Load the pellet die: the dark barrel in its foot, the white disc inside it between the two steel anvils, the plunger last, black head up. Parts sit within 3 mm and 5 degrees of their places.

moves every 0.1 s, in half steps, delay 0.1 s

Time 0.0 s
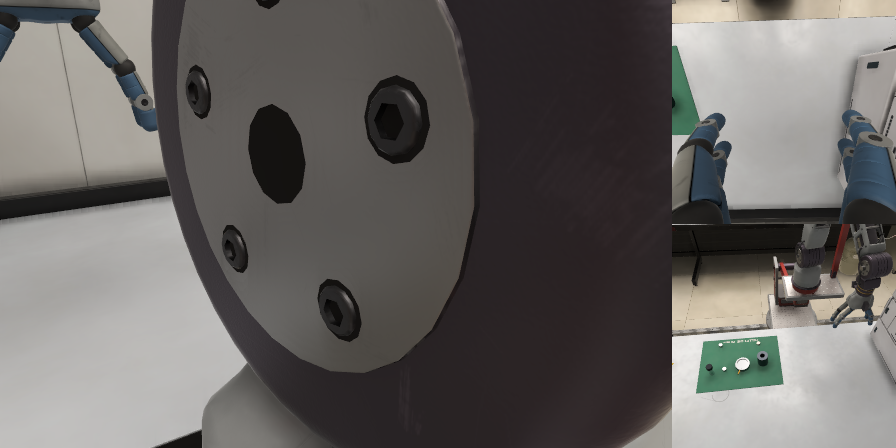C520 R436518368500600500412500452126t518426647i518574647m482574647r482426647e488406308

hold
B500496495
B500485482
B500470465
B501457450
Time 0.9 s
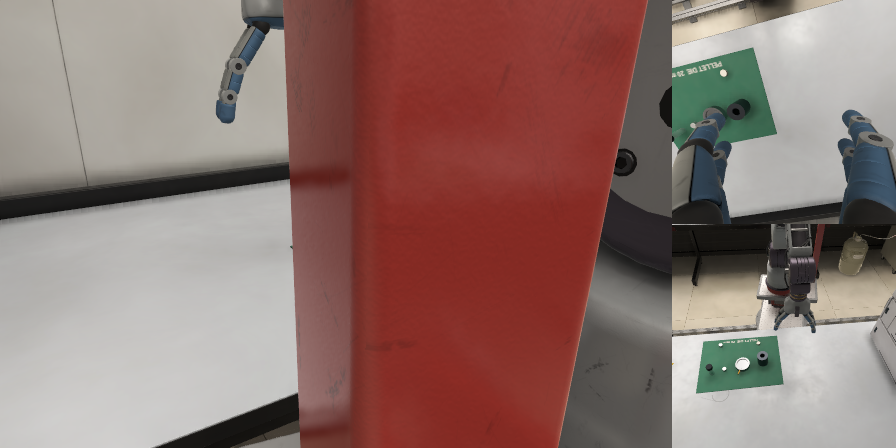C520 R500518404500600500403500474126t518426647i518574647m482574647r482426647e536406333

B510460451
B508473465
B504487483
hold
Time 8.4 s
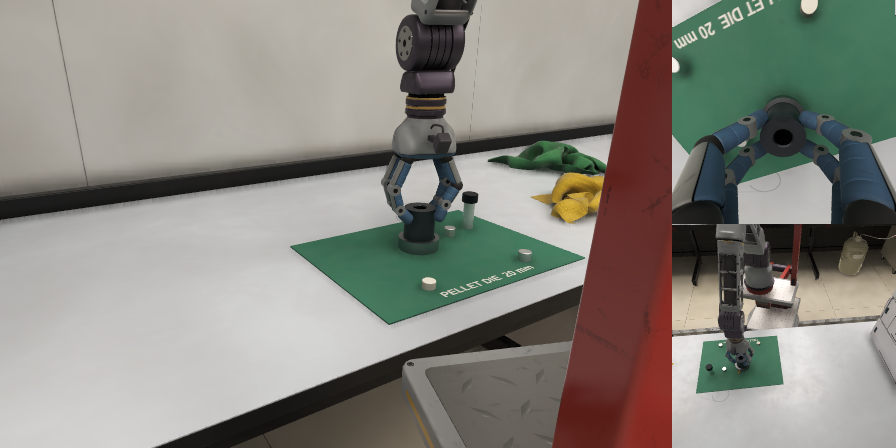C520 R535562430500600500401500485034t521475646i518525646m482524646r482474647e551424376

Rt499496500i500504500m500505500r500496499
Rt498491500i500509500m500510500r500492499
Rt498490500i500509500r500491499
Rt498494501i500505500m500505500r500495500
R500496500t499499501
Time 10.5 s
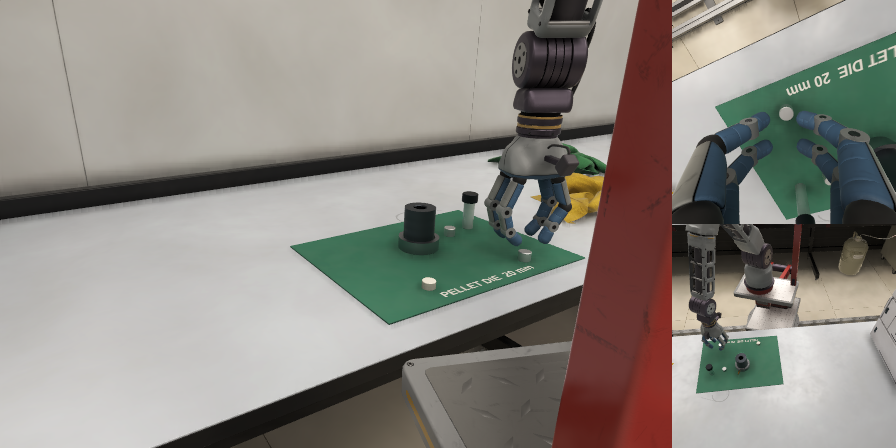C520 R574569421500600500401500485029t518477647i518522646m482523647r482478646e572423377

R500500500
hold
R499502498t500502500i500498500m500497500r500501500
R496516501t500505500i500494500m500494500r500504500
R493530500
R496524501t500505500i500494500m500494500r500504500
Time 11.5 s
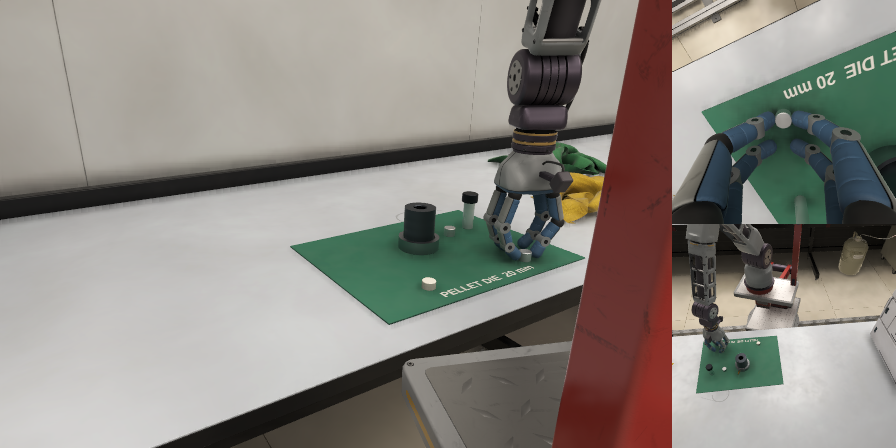C520 R573573421500600500401500485016t518484647i518516648m482513647r482484646e572425380

Rm500494500r500504500
Rm500495500r500505500
Rm500495500r500505500
Rr500505500
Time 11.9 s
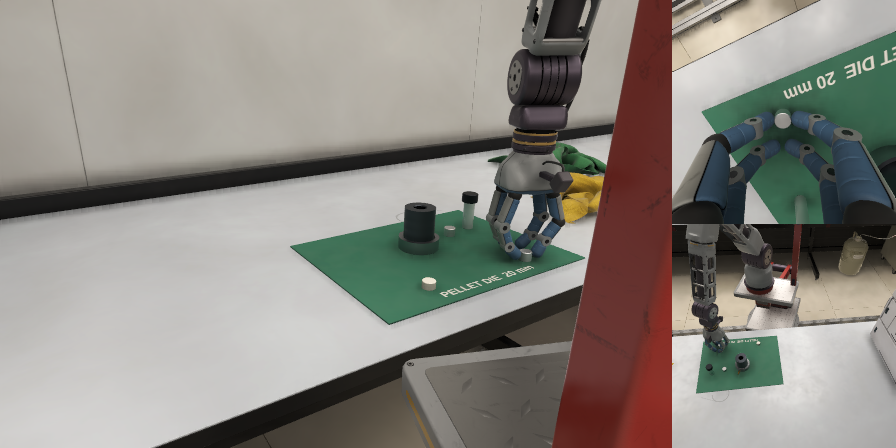C520 R573573421500600500401500485018t518482646i518516646m482507647r482489646e572425381

Rr500505500
Rt500499500r500505500
Rt500503500i500496499m500495498r500504498
Rt500506498i500491497m500489495r500509495
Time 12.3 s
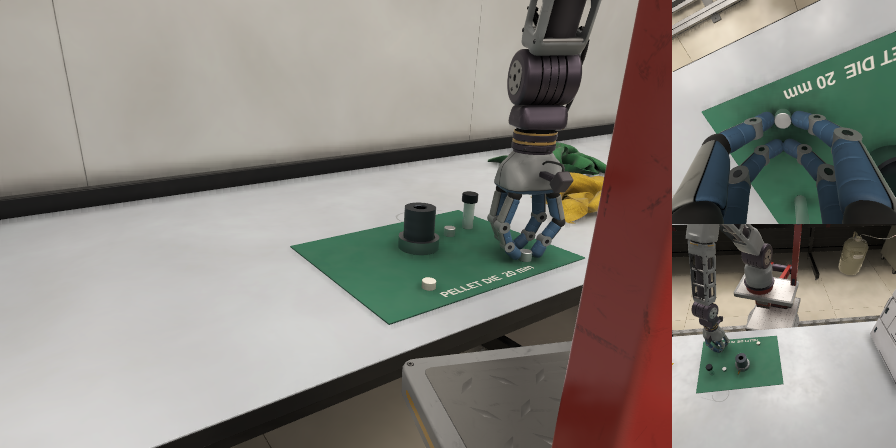C520 R573573421500600500401500485018t518482646i518516646m482506647r482492647e572425381

Rt500510497i500486495m500485493r500513493
R498496501
R492478503t500509497m500486493
R484456505
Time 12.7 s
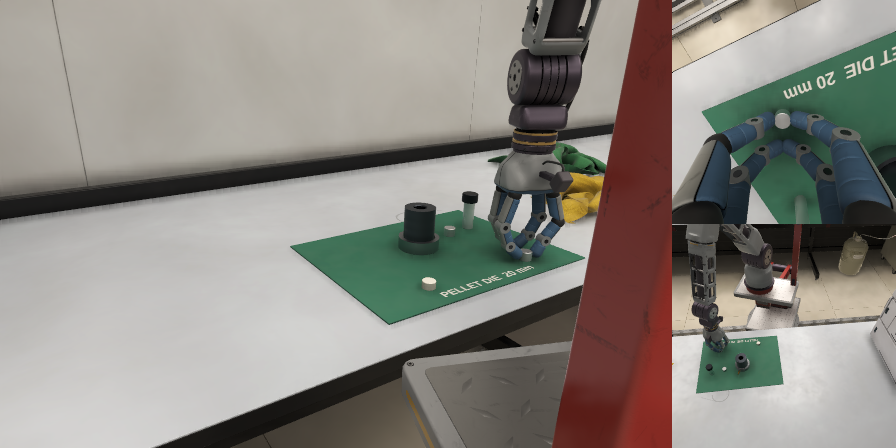C520 R573572421500600500401500485014t518484646i518514646m482504647r482493646e571424379

R462442513
R441440522
R425446527
R419454526
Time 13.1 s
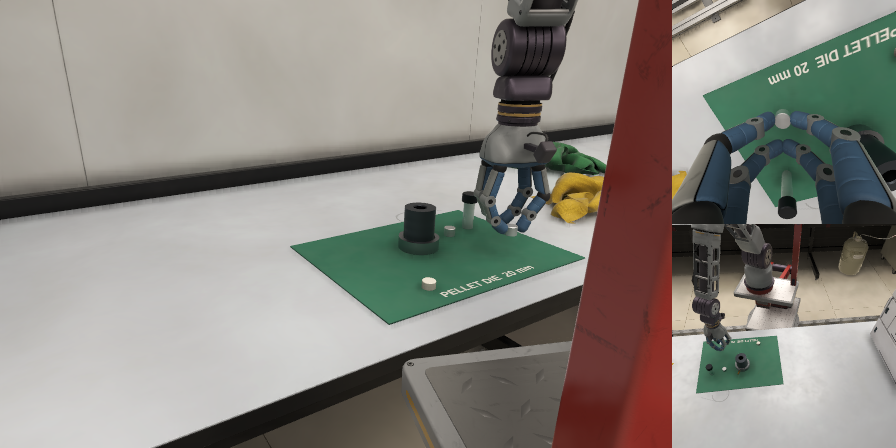C520 R563561424500600500401500485014t518484646i518514646m482504646r482493646e565419372

R416460529
R416462529
R415472530
R421482528
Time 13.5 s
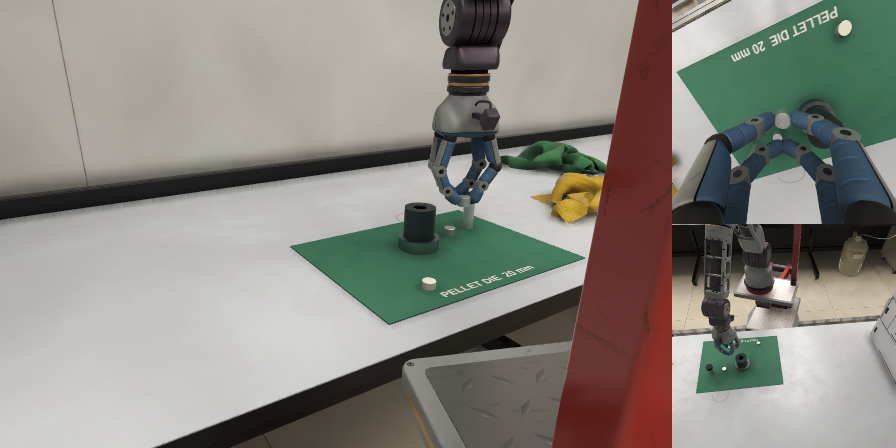C520 R545552431501600500401501485014t518484646i518514646m482504646r482493646e557419370

R443506521
R467522513
R486520505
hold
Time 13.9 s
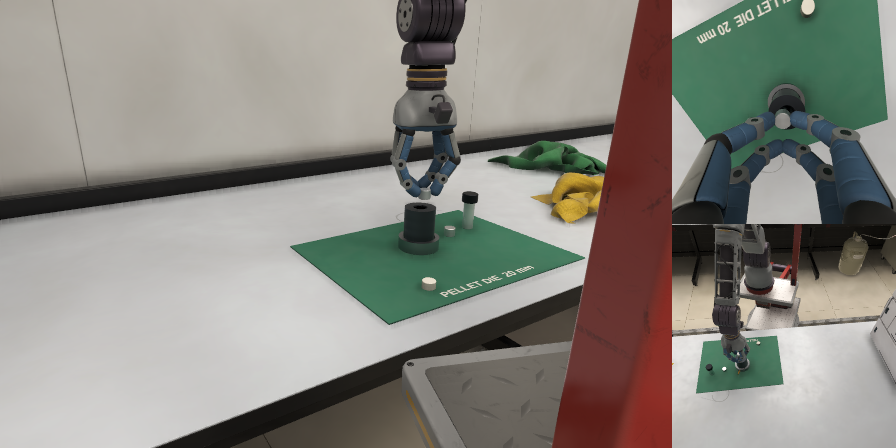C520 R535554435501600500401500485014t518484646i518514646m482504646r482493646e552422374

hold
hold
R500504500
R497508500
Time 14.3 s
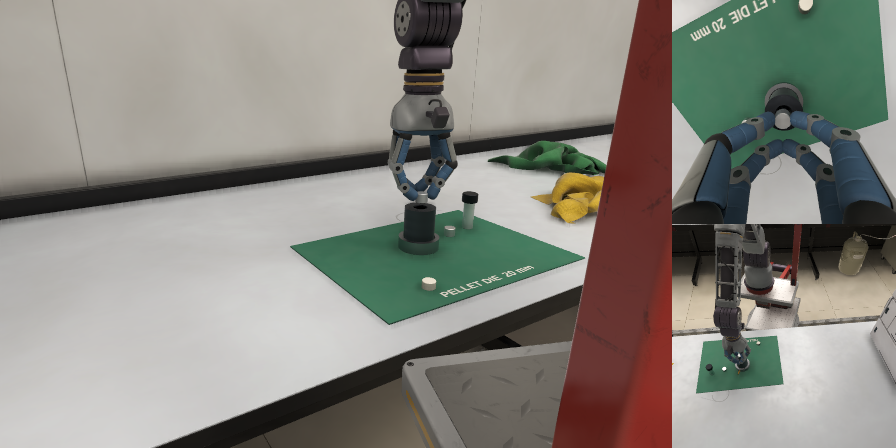C520 R535554435500600500401500485014t518484646i518514646m482504646r482493646e552422374

R497510500
R500510500
hold
R500502500
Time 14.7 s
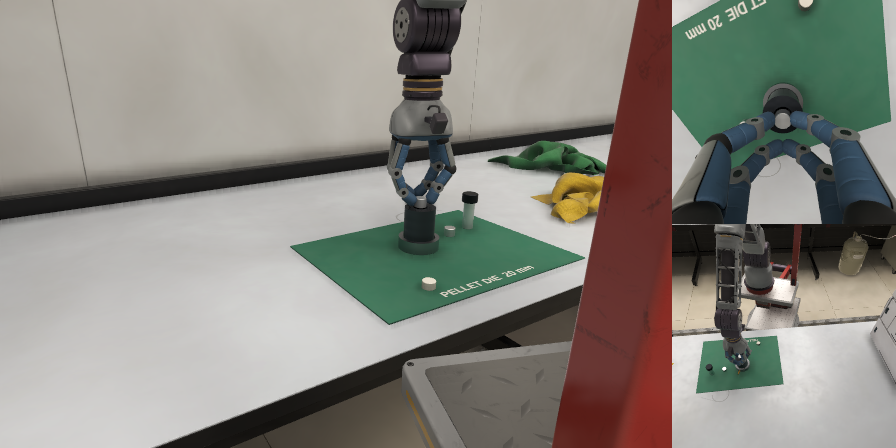C520 R535556435500600500401500485014t518484646i518514646m482504646r482493646e552423375

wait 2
R500502500
R500504500t500507498i500491497m500489495r500510496
R500504500t500502499i500497499m500496499r500503499
R500502500t500499500i500501500m500501500r500499500
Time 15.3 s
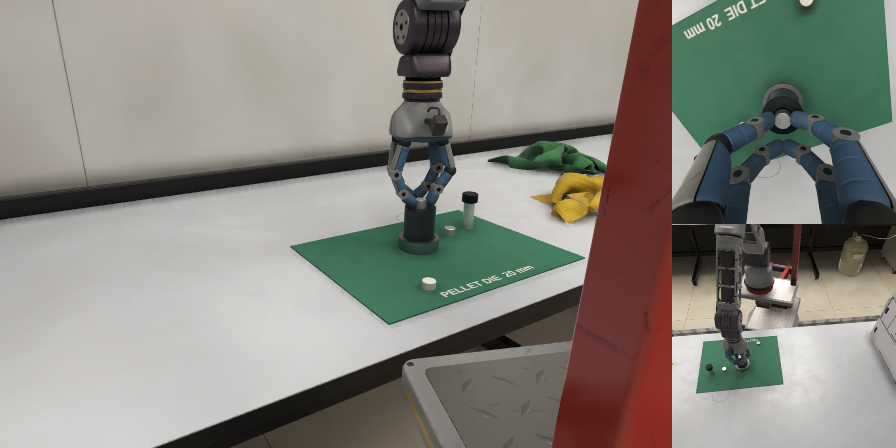C520 R534557435500600500401500485015t518484646i518514646m482504647r482493646e551423375

hold
Rt500499500i500501500
Ri500501500m500501500r500499500
Rt500497500i500503500m500503500r500497500
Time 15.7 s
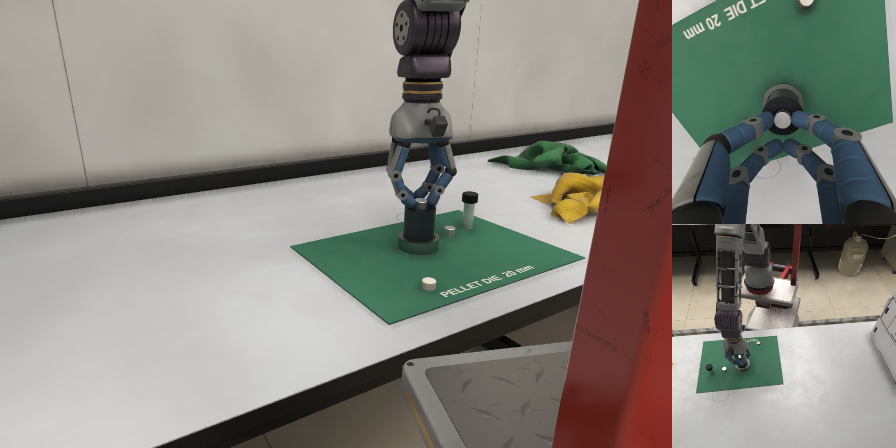C520 R534557435500600500401500485018t518482647i518516646m482506647r482491647e551423375

Rt500494500i500506500m500507500r500493500
Ri500505500m500510500r500490500
Rm500512500
R500496497
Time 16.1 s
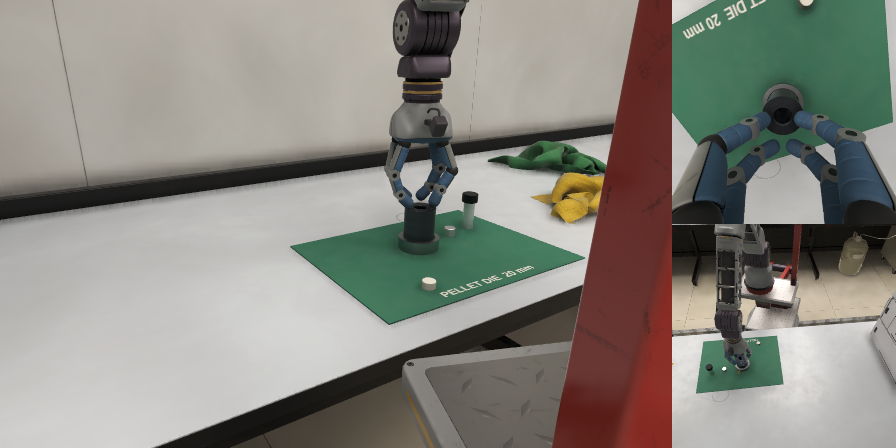C520 R534557435500600500401500485028t518476647i518521646m482513647r482484647e551423375

R499480486t500498500i500503500m500508500r500495500
R499470468t500499500i500502500
R497482440i500501500
R495506414t500502500
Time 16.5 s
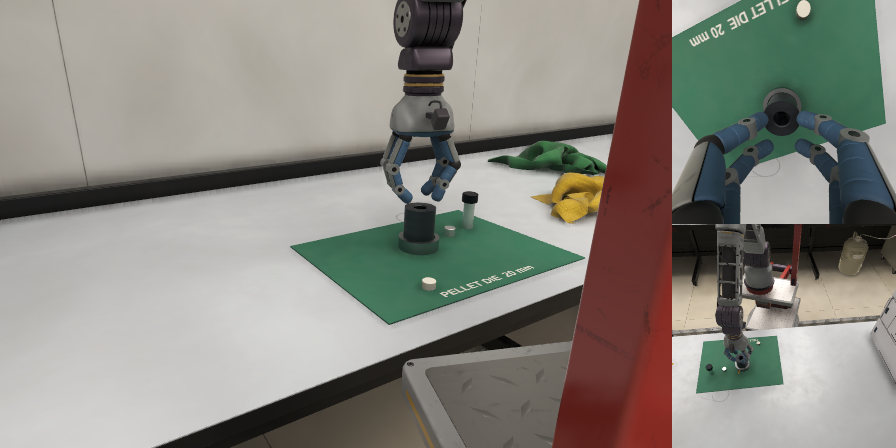C520 R534553430500600500401500485032t518475647i518523646m482522647r482478647e552419369

R493524402
R495536404t500502500
R495548408
R494556419
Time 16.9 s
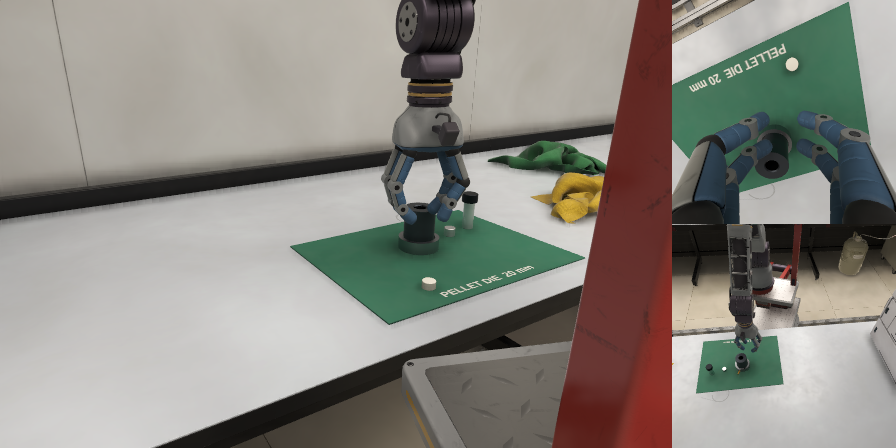C520 R533559409500600501401500485030t518477647i518523646m482523647r482478647e550416363

R496558445
R500550470
R499530488
hold
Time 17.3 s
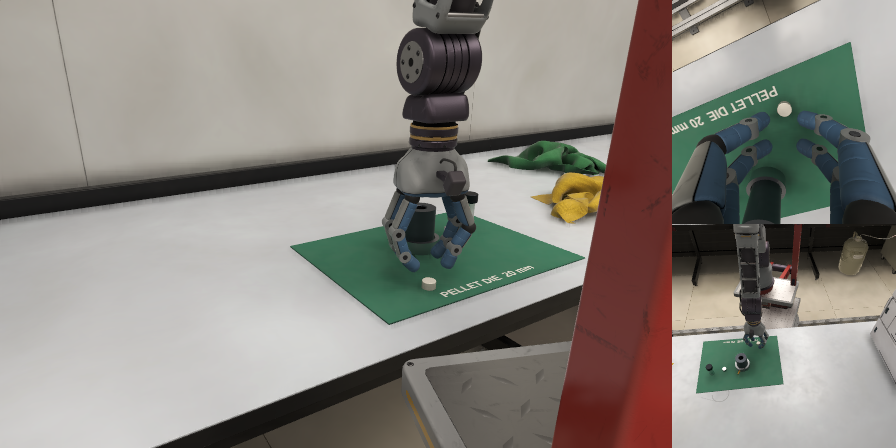C520 R532570399500600500401500485030t518477647i518523646m482523647r482478647e545419368

R500500500
hold
R500502500t500502500i500499500m500497500r500502500
R500516500t500505500i500496500m500494500r500505500
R500526500r500505500
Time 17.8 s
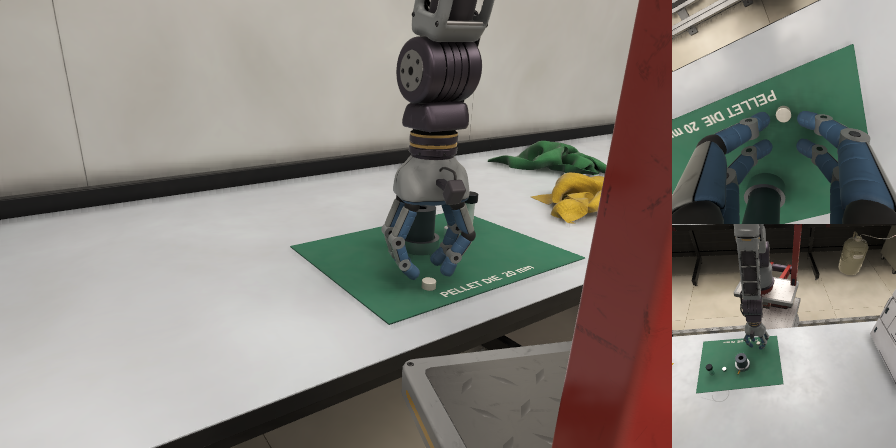C520 R532570399500600500401500485028t518478647i518523646m482521647r482478647e545420369

R501520502t500505500i500496500m500494500r500505500
Rt500505500i500496500m500494500r500505500
R500502500t500505500i500496500m500494500r500505500
Rt500505500i500496500m500494500r500505500
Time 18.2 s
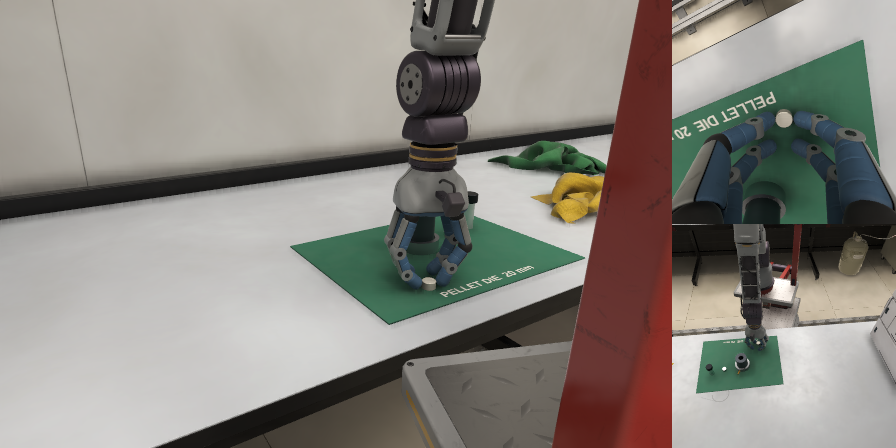C520 R532574399500600500401500485018t518484647i518518646m482514647r482484647e544422371

Rt500500499i500501500m500494500r500505500
Rt500499500m500494500r500505500
R500500500m500494500r500506500
Rr500506500
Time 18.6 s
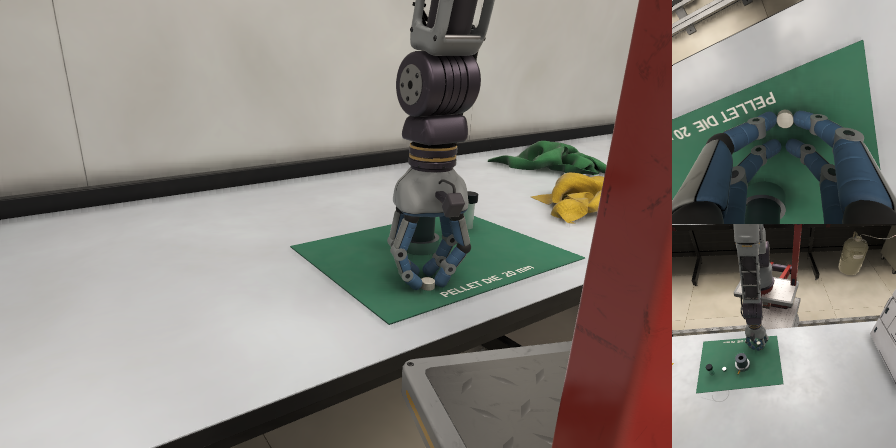C520 R532574399500600500401500485018t518485647i518519647m482508647r482490647e544422371

Rt500501500i500499500m500498499r500502500
Rt500506498i500493498m500493496r500506497
Rt500503500i500498500m500498499r500504499
Rt500501500m500498499r500503499
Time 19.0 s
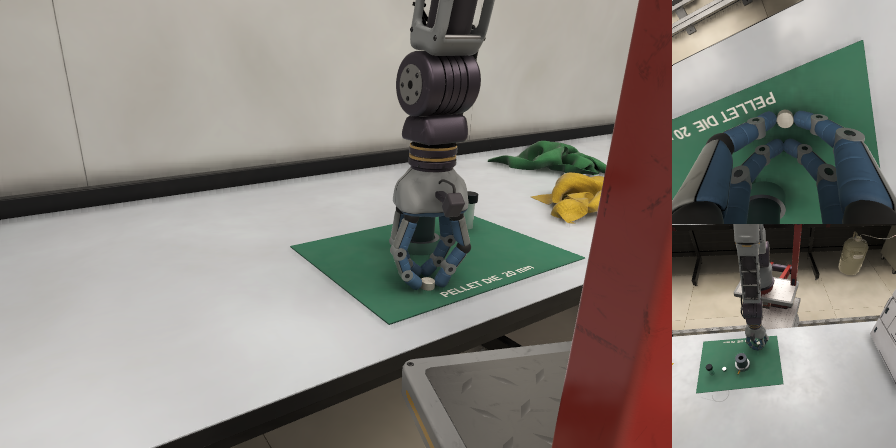C520 R532574399500600500401500485016t518486647i518518646m482505647r482493647e544422371

Rt500504498i500494498m500493497r500508497
Rt500506497i500491496m500490495r500510495
R500494500i500490497m500489496
R500468503t500506498i500491497m500490496r500510496
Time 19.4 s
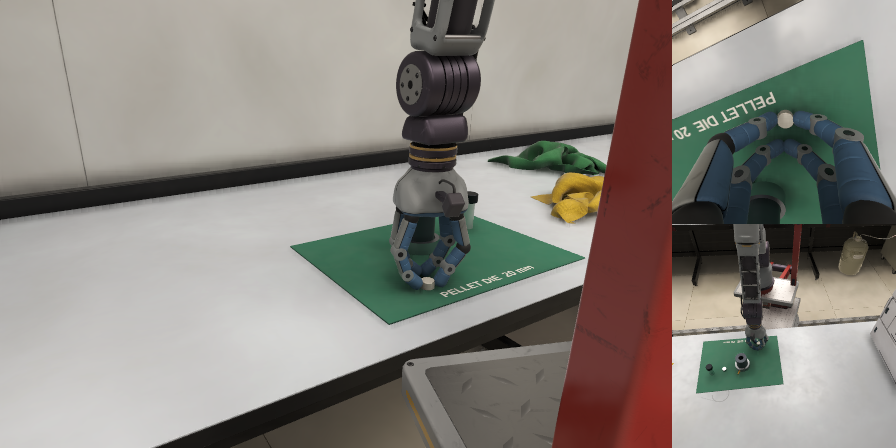C520 R532574399500600500401500485015t518486646i518517646m482505647r482494647e544422371

R499440508
R502420526
R503418550
R505438576
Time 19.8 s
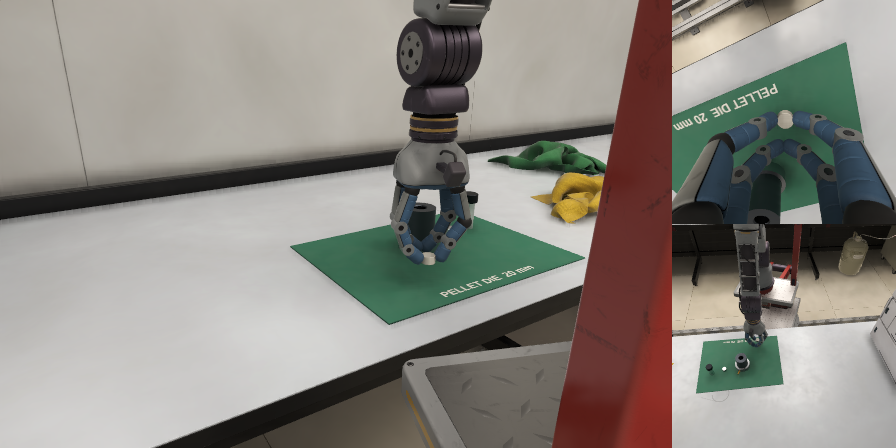C520 R532561403500600500401500485015t518487646i518517646m482505647r482494647e550414361

R507466595
R507488605
R506498604
R507504588500500500500
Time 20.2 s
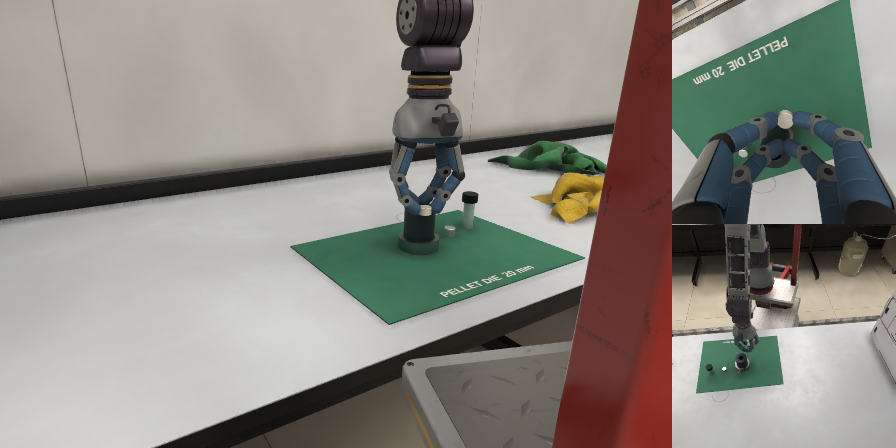C520 R534554423500600500401500485015t518487646i518517646m482505647r482494647e552419369

R504506565
R503506533
R500502510
hold
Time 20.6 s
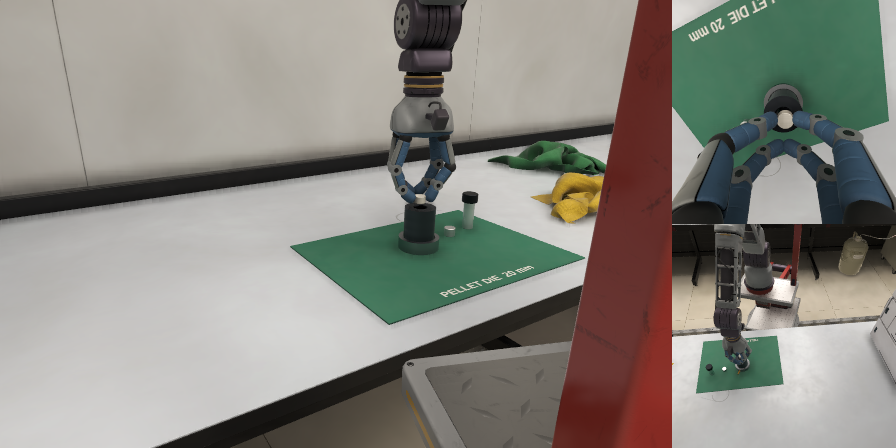C520 R535555435500600500401500485015t518487646i518517646m482505647r482494647e552422374

hold
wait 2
R503504500
R504506499
R503508500
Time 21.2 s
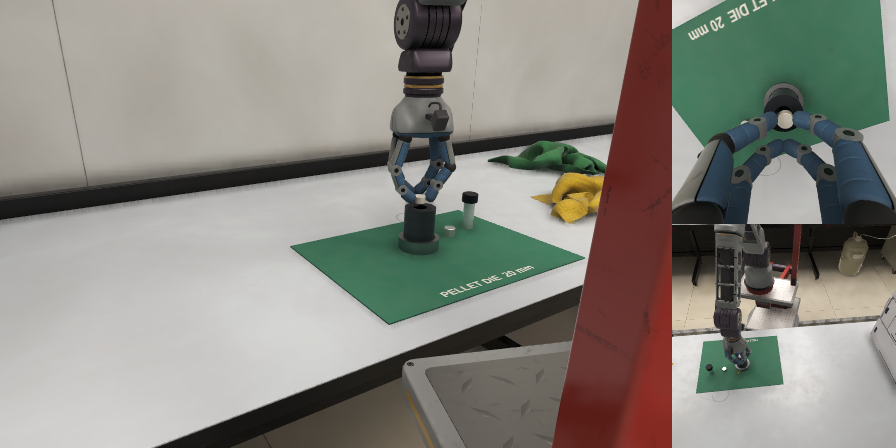C520 R535555435500600500401500485015t518487646i518517646m482505647r482494647e552422374

R500508500
R500506500
hold
hold
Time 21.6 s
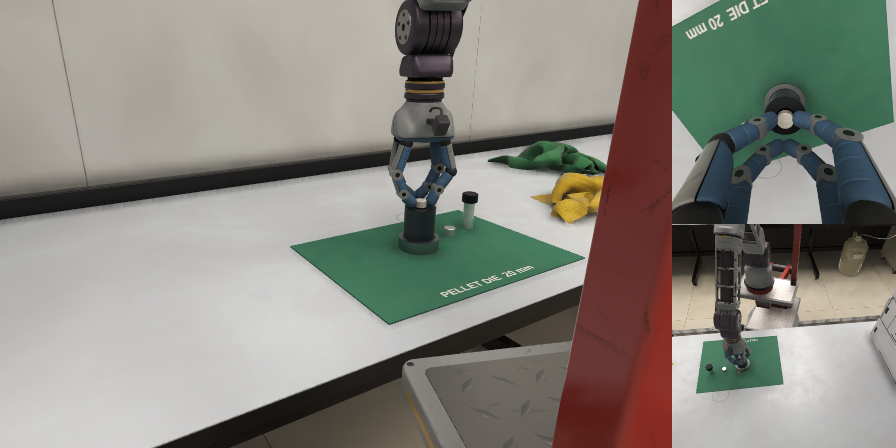C520 R535557435500600500401500485015t518487646i518517646m482505647r482494647e552423375

R500500500t500503499i500496499m500495498r500505498
Rt500501500i500499500m500499500r500501500
Rt500499500i500501500m500501500r500499500
hold
Rt500499499i500501499m500501499r500499499
Rt500499500i500501500m500501500
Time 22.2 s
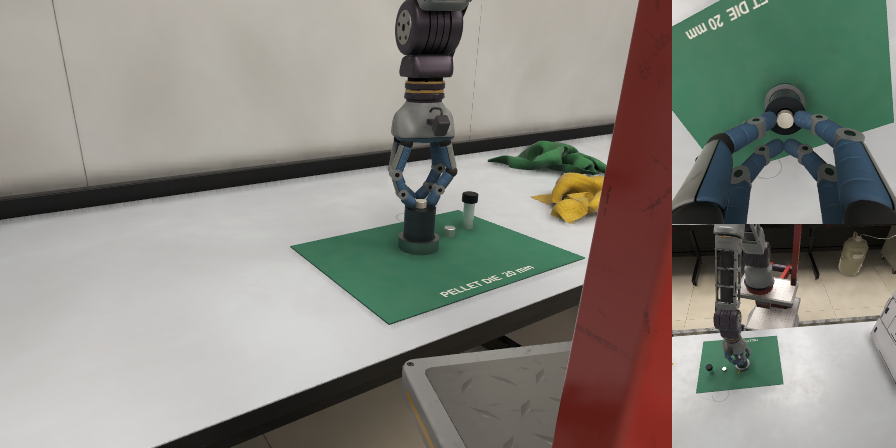C520 R535557435500600500401500485018t518485647i518519646m482507647r482492647e552423375

Rt500495500i500505500m500505500r500495500
Rt500493500i500507500m500510500r500490500
Rt500495500i500505500m500512500r500489500
Rt500499500
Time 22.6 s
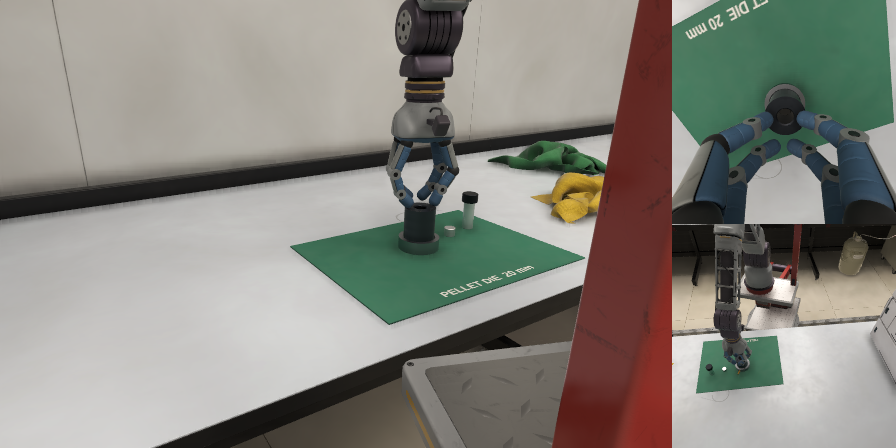C520 R535557435500600500401500485030t518479646i518524646m482515647r482484647e552423375

R500494500500508500500t500500501m500506500r500495500
R500480500500522500500t500499500i500502500m500505500r500496500
R504470502500532500500i500501501
R515470506500536500500i500500501
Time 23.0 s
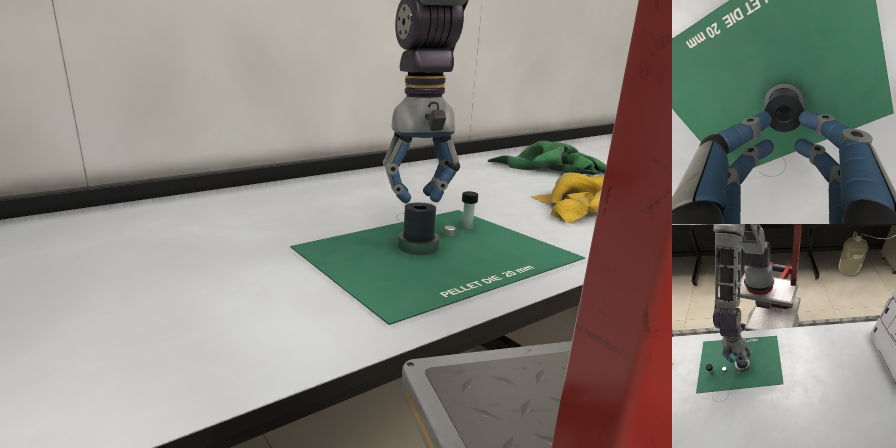C520 R535553435500600500400500498032t518478647i518526646m482522647r482479647e553421373

R532476513500536500500i500498500
R549486521500536500500i500497500
R553500523500536500500
R547514519500538500500i500498500
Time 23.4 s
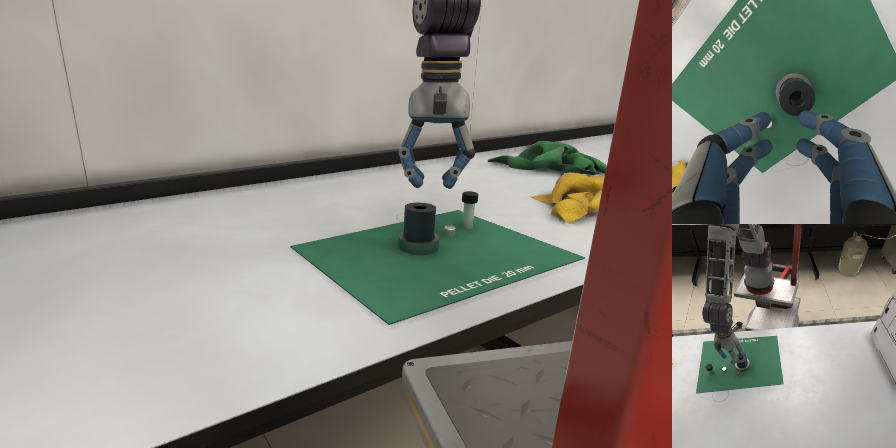C520 R544550438500600500403500525030t518478647i518524647m482523647r482478647e557421373

R532526513500536500500
R516546508500536500500
R505560504500536500500
R502566499500536500500
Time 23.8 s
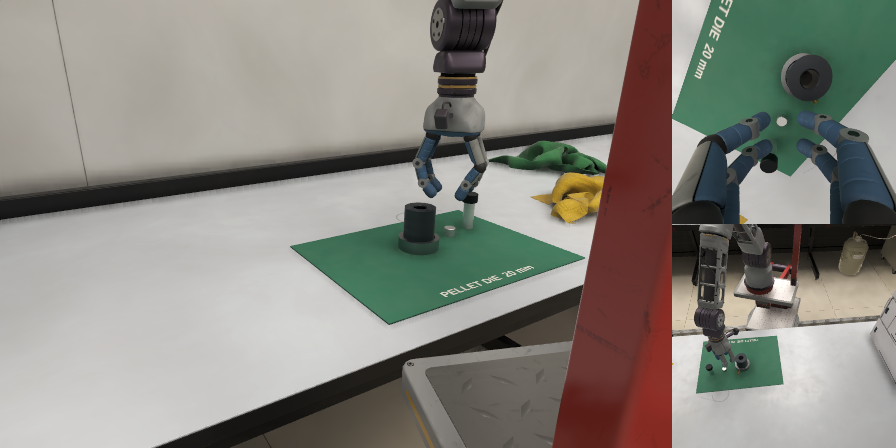C520 R549559440500600500414500551029t518478647i518523647m482523647r482478647e559425380

R499558498500536500500
R500544500500536500500
R500526500500530500500
R500512500500516500500
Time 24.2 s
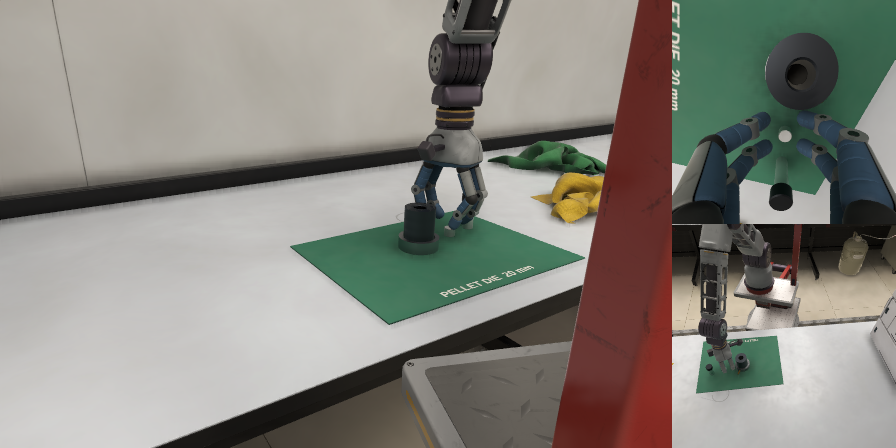C520 R549569440500600499429500571029t518478647i518523647m482523647r482478647e558430385

hold
hold
R497516500t500501500i500498500m500498500r500502500
R496530501t500505500i500494500m500494500r500505500
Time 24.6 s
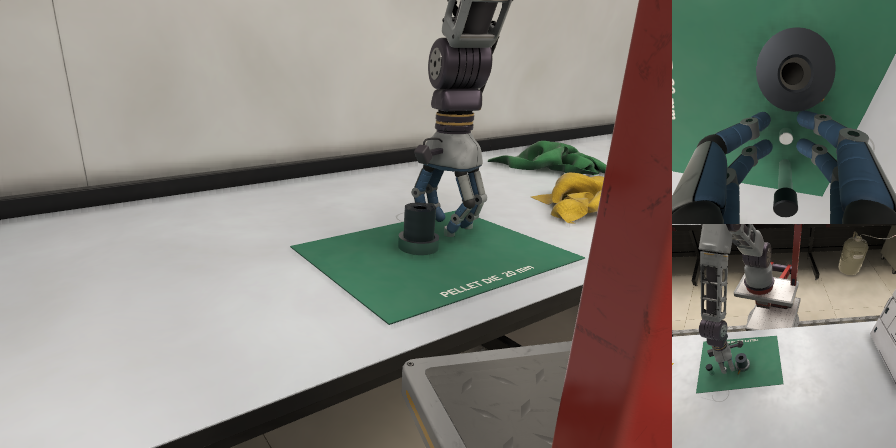C520 R549570440500600500431500572028t518478647i518522647m482522647r482478647e558431386

R496526501r500505500
Rt500505500i500494500m500494500r500505500
Rt500505500i500494500m500494500r500505500
Rt500505500i500494500m500494500r500505500
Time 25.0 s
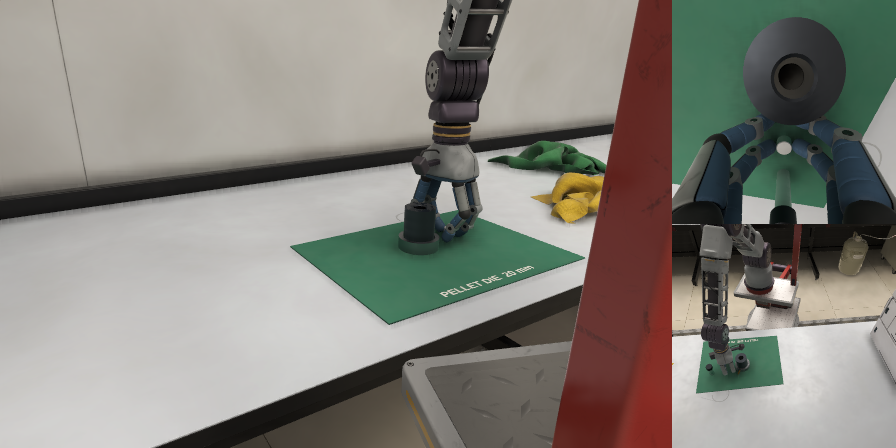C520 R548573440500600500431500572015t518484647i518516647m482516647r482483647e557433388

Rt500505500i500494499m500499499r500501499
Rt500505500i500494500r500500499
Rt500505500i500495500
Rt500505500i500495500
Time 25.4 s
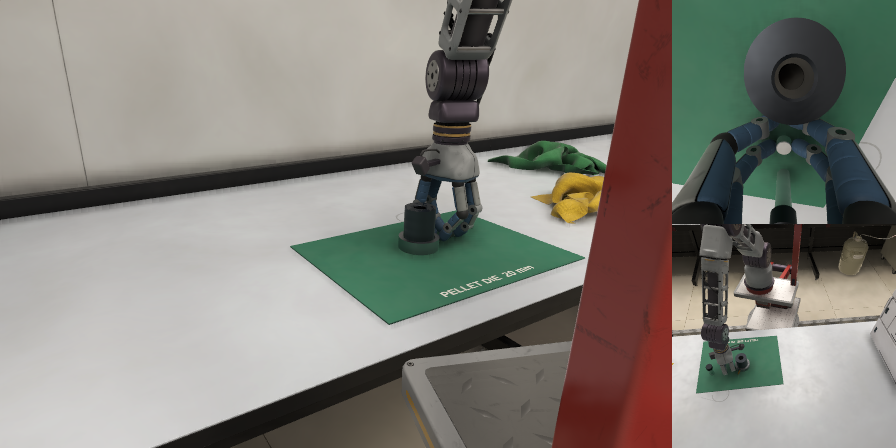C520 R548573440500600500431500572002t518491647i518509647m482516647r482482647e557433388

Rt500505500i500495500
Rt500501499i500497498m500496499r500504499
Rt500504497i500492496m500491497r500509497
Rt500503498i500494497m500493498r500507498
Rt500502499i500496498m500495498r500505498
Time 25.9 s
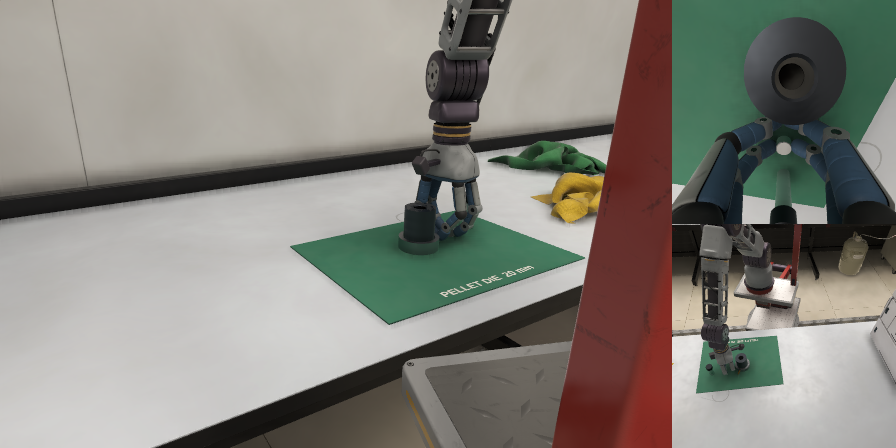C520 R548573440500600500431500572000t518493646i518506646m482515647r482484646e557433388

hold
R500494500
R500472500
R500444500
R498416497
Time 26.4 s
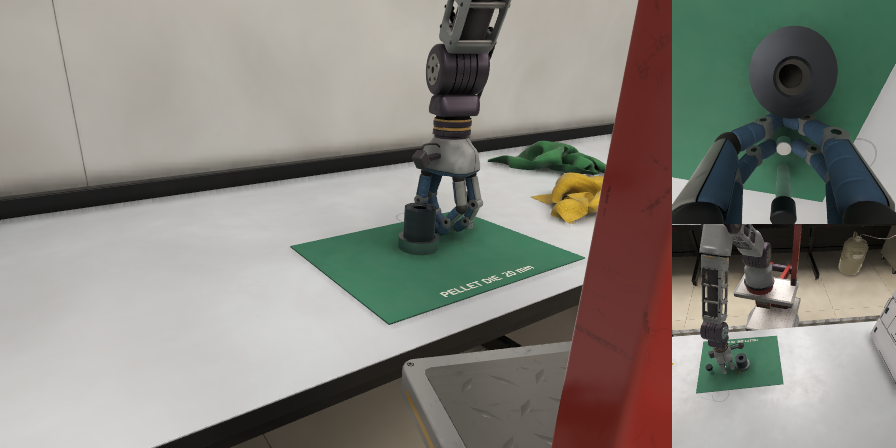C520 R548567440500600500431500572000t518493646i518506646m482515646r482483646e558430384

R492404493
R474408479
R458424464
R440462450
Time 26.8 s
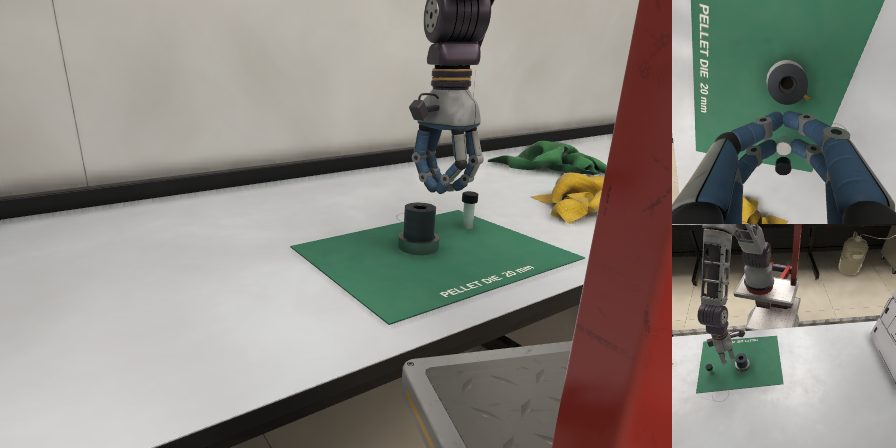C520 R543549436500600500431500572000t518493646i518506646m482515646r482483646e557419371

R432502444500500500500
R449532456
R473540475
R491532492
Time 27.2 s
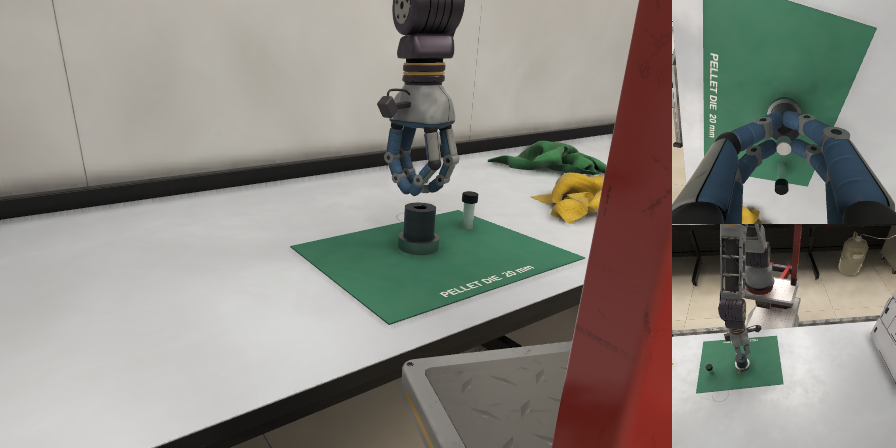C520 R533553427500600500431500572000t518493646i518506646m482515646r482483646e551419369

hold
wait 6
Rt500501499i500497499
hold
hold
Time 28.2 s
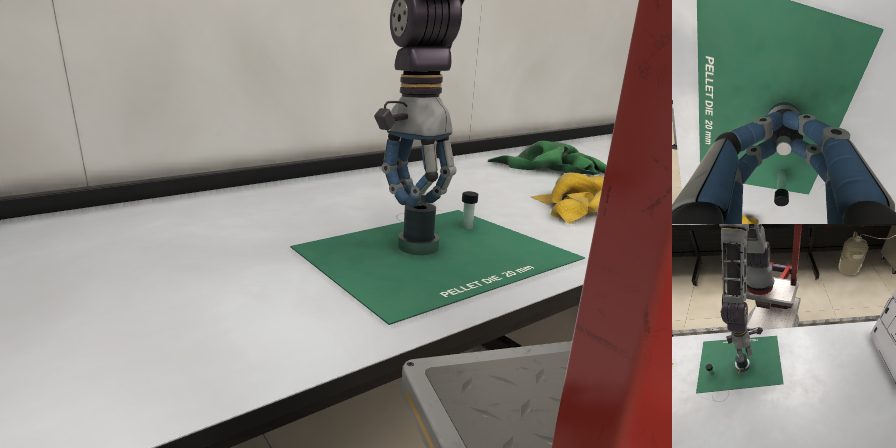C520 R532554427500600500431500572000t518492646i518506646m482515646r482483646e551419370

Rt500502499
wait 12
R497504500
R497508500
R497510500
R500510500
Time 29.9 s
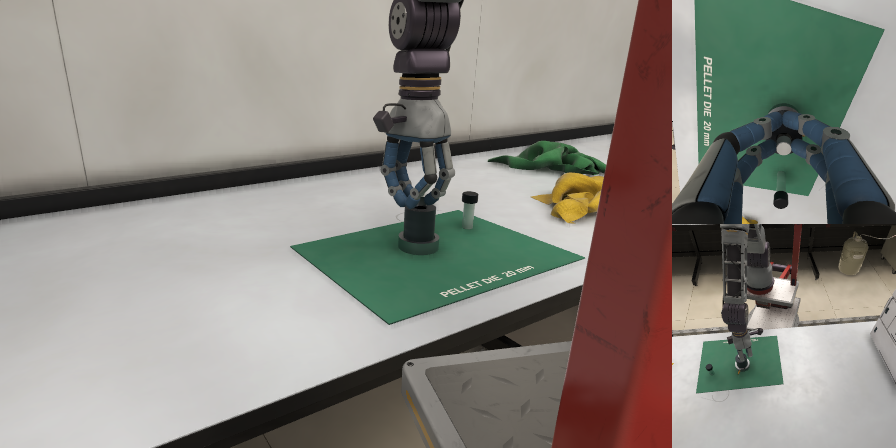C520 R532555427500600500431500572000t518492646i518506646m482515646r482483646e551420370

R500508500
hold
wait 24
R501500502
hold
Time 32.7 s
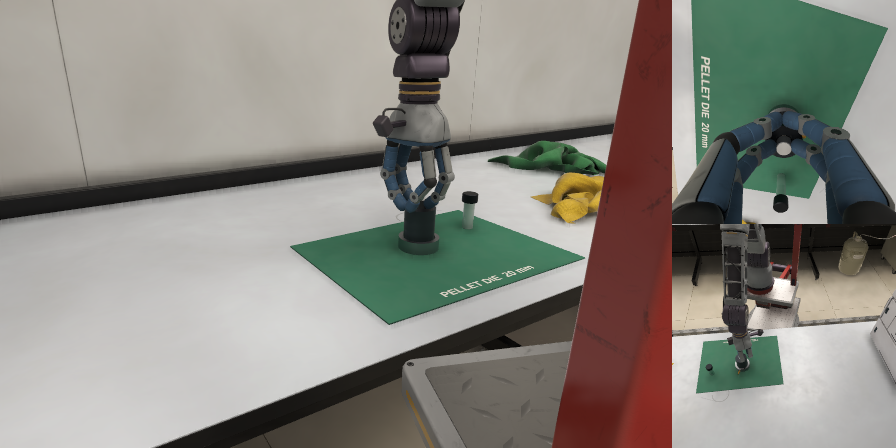C520 R532556427500600500431500572000t518492646i518506646m482515646r482483646e550420371

R501502502
R500502500
R499502498t500499500i500501499m500497499r500503499
Rt500493501i500509501m500502500r500499500
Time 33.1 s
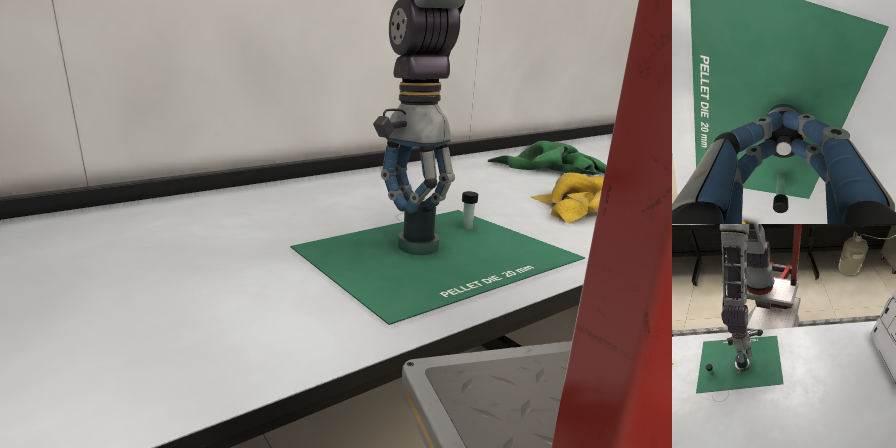C520 R532557427500600500431500572000t518492646i518506646m482515646r482483646e550421371

R500500500t500489501i500514501m500504500r500497500
Rt500490501m500505500r500497500
Rt500494500r500497500
Rm500502500
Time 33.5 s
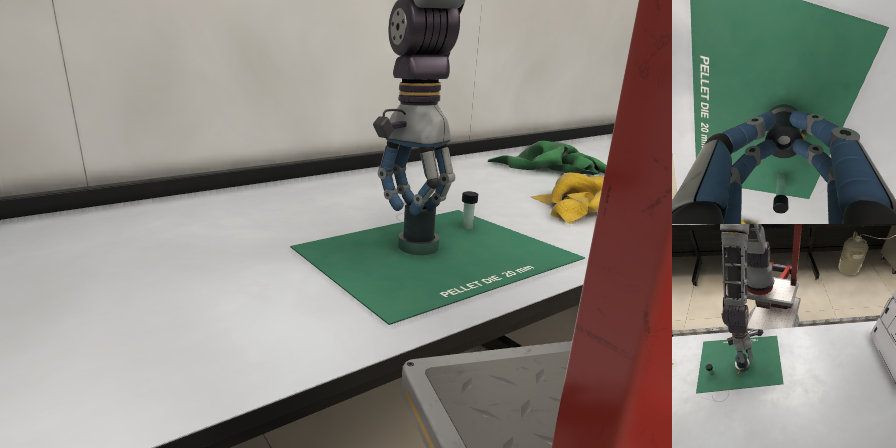C520 R532557427500600500431500572020t518482647i518518647m482519646r482481646e550421371

R502500503t500499500
R518494517t500496500i500504500m500504500r500496500
R537488532t500493500i500507500m500506500r500494500
R558488549
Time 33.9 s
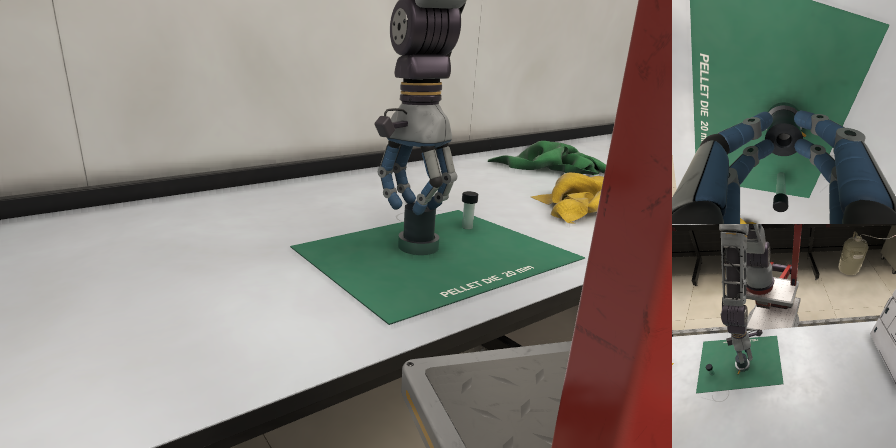C520 R534556429500600500431500572027t518478647i518521647m482522646r482478646e553421372

R570494560
R578496566
R578498566
R578500566
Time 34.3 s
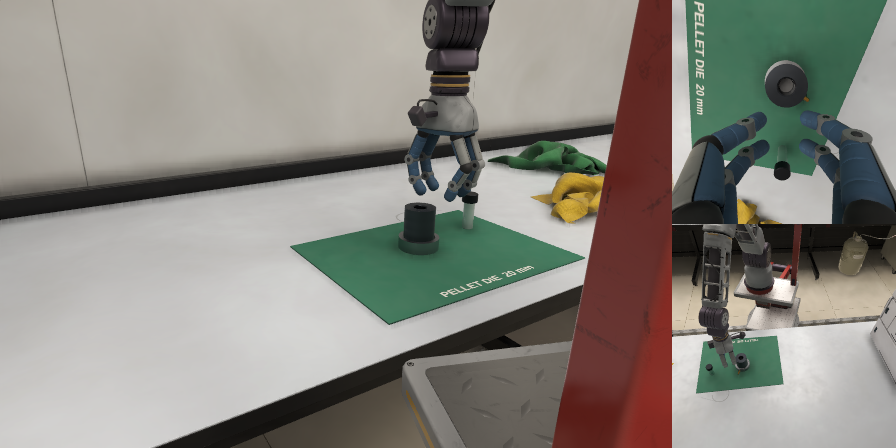C520 R550554442499600500431500572037t518473647i518526647m482526646r482474646e561424379

R576502563
R563506553
R545512539
R523510520
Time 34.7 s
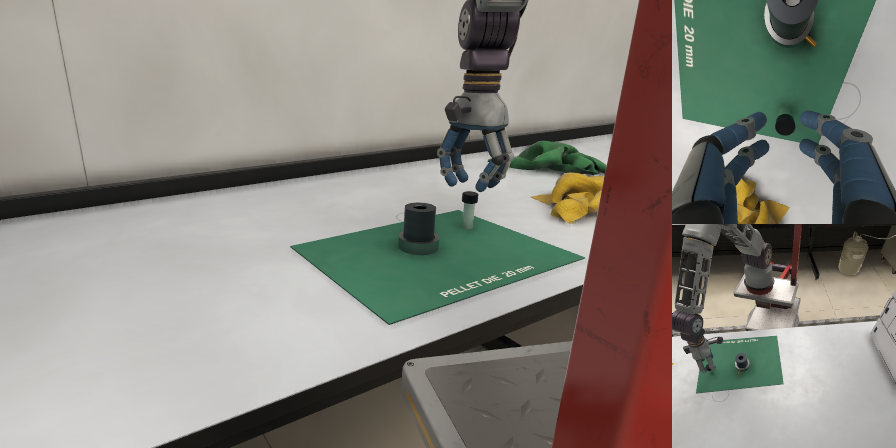C520 R564555454499600500431500572037t518473647i518526647m482526646r482474646e567430386

hold
hold
hold
R496512501
